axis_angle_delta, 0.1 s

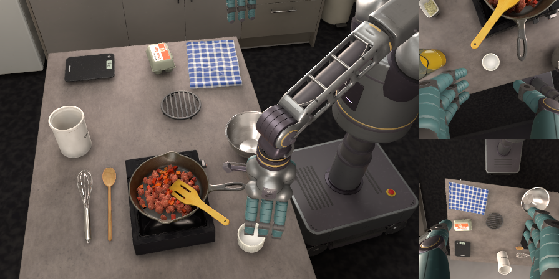R 622 -223 452, 0 1 -100, 0 100 1, 202, tips 0 -119 232, 37 116 235, 0 116 235, -37 116 235. L 751 515 233, -2 -1 -100, -42 -91 2, 125, tips 0 82 232, 37 -71 235, 0 -71 235, -37 -71 235. Camera 1091 1095 1296, -19 -62 -76, -96 28 1

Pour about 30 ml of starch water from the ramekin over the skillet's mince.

right position: -0.1 0.1 0.0; rotation: -0.94 0.31 -0.13 0.5; thumb: 0.0 0.0 0.0; index: 0.0 0.0 0.0; middle: 0.0 0.0 0.0; ring: 0.0 0.0 0.0
left position: 0.3 0.0 -5.4; rotation: 0.25 -0.97 -0.04 0.9; gripper: 12.0; thumb: 0.0 -0.1 0.0; index: 0.0 0.1 0.0; middle: 0.0 0.1 0.0; ring: 0.0 0.1 0.0
